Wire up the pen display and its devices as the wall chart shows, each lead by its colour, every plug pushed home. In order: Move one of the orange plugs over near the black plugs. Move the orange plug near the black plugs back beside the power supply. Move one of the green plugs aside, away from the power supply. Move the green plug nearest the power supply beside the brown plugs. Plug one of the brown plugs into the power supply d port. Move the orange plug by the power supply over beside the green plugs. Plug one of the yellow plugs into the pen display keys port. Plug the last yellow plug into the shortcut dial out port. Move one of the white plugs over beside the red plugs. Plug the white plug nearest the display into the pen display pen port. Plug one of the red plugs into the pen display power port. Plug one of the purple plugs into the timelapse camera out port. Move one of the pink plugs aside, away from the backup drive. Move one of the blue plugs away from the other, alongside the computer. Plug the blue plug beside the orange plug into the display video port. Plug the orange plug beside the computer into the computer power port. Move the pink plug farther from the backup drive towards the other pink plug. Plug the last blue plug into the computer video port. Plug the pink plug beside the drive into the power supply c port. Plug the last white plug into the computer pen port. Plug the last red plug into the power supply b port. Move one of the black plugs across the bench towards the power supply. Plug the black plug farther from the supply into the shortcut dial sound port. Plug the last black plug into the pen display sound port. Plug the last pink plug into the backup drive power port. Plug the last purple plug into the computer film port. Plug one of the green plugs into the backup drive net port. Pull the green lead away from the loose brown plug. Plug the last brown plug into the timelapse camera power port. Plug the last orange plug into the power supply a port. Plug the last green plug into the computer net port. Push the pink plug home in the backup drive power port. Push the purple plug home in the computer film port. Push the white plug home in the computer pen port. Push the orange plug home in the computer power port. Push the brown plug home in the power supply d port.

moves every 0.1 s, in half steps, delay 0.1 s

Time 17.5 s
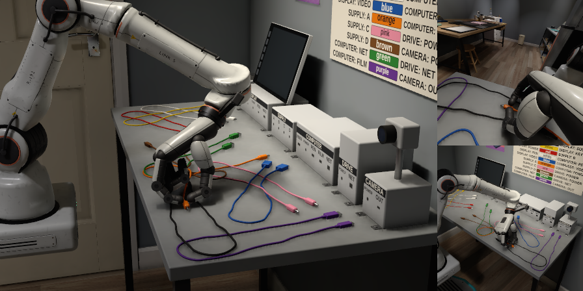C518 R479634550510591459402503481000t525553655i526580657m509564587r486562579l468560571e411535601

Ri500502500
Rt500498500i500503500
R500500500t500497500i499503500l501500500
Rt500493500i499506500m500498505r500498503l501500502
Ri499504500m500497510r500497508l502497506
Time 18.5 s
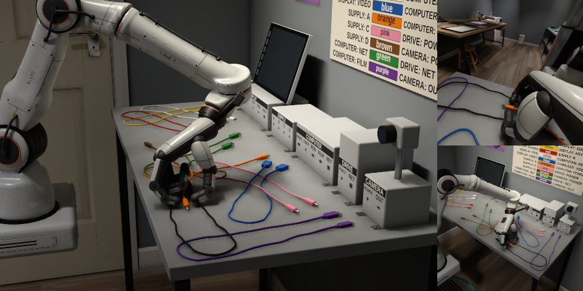C518 R479634550510591459402503481008t525546655i525588657m509562600r486557591l469555582e412535601

R498498501r500500503l501500502
Rm500500503
Rm500500503
hold
R496502502500496500500
R492506507500492500500
R492508507
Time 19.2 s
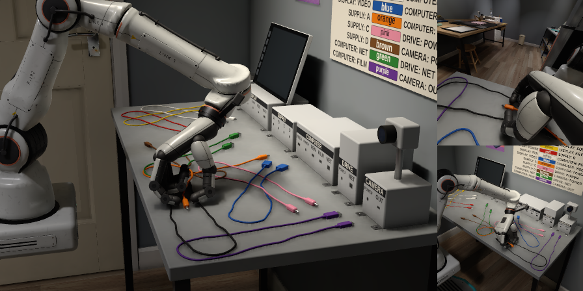C518 R479634550511591459402502479008t525546655i525588657m509562605r486557594l470555584e411534601

R496508502500498500500
hold
hold
Rt499504500i500496500
Rt500505500i501495500
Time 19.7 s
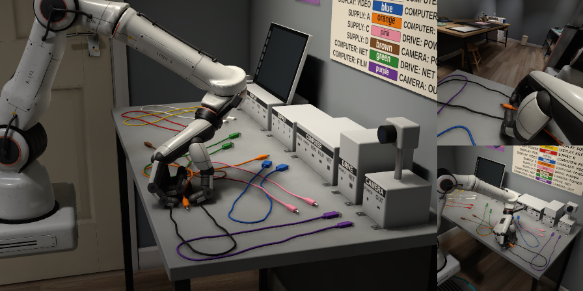C518 R478635551512591459403502477007t525546655i525587656m509562605r486557594l470555584e410534602

hold
Rt500503500i501495500
Rt499502500i500495500
Rt499503500
Rt500504498i501495498r500500499
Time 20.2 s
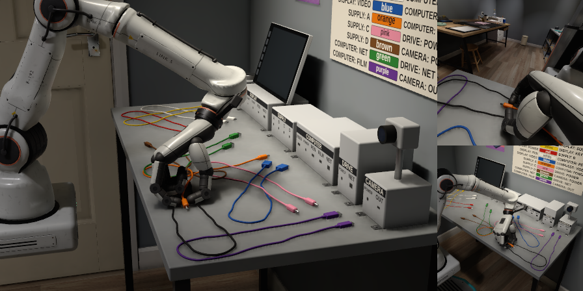C518 R478635551512591459403502477000t525551655i526581657m509562605r486557594l470555584e410534602

Rt501512494i502488494m500500496r500500496l500501497
Rt502520490i504481489l501500496
Rt502520490i504481489m500500495r500500496l501501496
Rm500500495r500500496l501501496
Ri504482490r500500496
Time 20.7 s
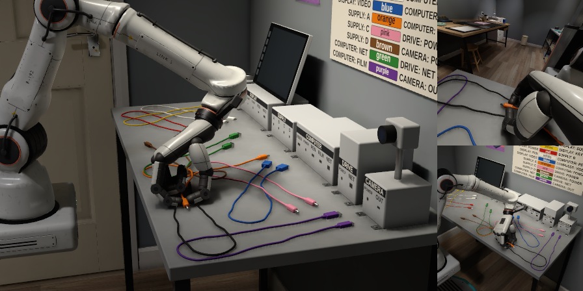C518 R478635551512591459403502477000t525552654i526579655m509562599r486557588l470557579e410534602

Rm500500496r500501496l500501497
Rt503520490m500500496r500501496l500501497
hold
R499490503m500500496r499501496l500501497
R503452514500498500500m500500496l500501497
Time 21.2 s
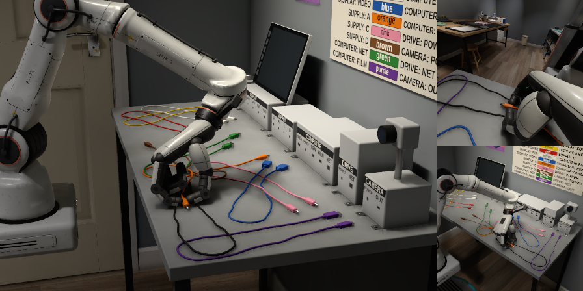C518 R478635551512591460403502477000t525552654i526579655m509562593r486558583l470558575e410534602

R506418528500494500500t502518491i503483491m500501496r500501497
R509408550500490500500t502516492i503485492r500502498l500501498
R514420563500486500500t502518491i501483491m500502498
R519426574498480501500t503520489i497482489m500501499r499502499
R521438573498474501500t504520489
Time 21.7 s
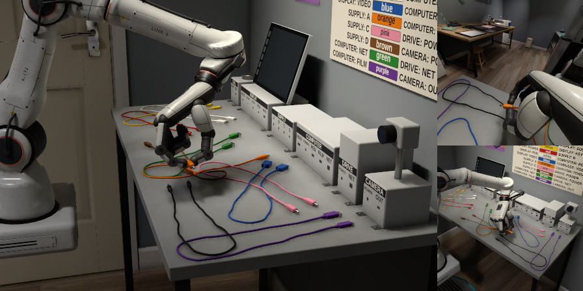C518 R482613565517591461406502465000t523552654i528579656m509564588r486560579l469560572e401531606

R523456567500470500500
R525468559500466500500
R526478552500464500500
R525484550502462499500
R523486547501462497500
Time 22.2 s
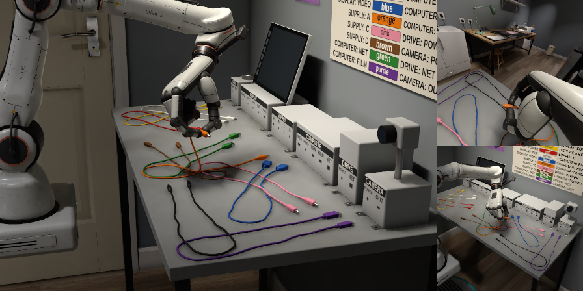C518 R489605582528591468422502437000t523552654i527579656m509564588r485561579l469560572e395529610

R522486545499462498500
R525486546500462500500
R525486546502464499500
R522492545502464499500t503520490i503481488
R520498546502462499500
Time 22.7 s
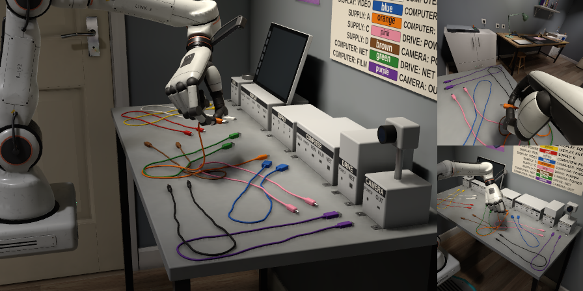C518 R496602595537591480448502414000t523552654i527579656m509564588r485561579l469560572e389528611

R520504546502462499500
R517510545502464499500
R518512547502462499500
R517514545502462499500
R517516545502462499500
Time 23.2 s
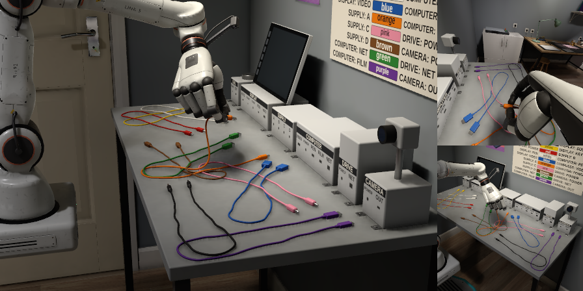C518 R502605609541591494482502402000t522553654i527579656m509564588r485561579l469560572e384527610

R517516545502464499500
R518516547502462499500
R517514545502462499500t502519490i503480488
R517514545502462499500
R518514547502462499500
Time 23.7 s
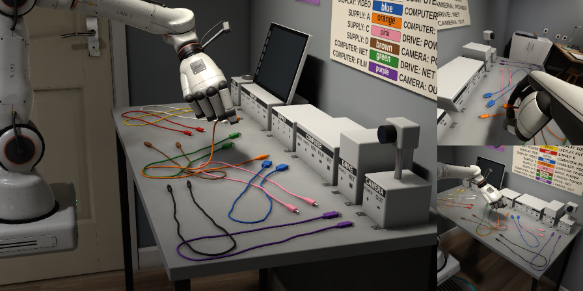C518 R507609623541591508516502401000t521552654i527579656m509564588r485561579l469560572e380527609

R518518547502462499500
R521522548502464499500
R524532557502462499500
R526542565502462499500
R527550572502464499500
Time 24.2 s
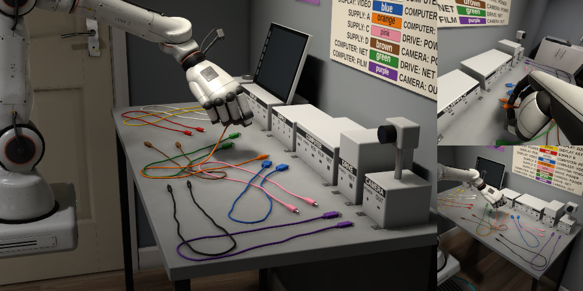C518 R513617639535591522550502413000t521553654i528578656m509564588r485561579l469560572e382527610

R528554573504468498500
R528554569504472498500
R525548555502480499500
R523540538502488499500
R520530524
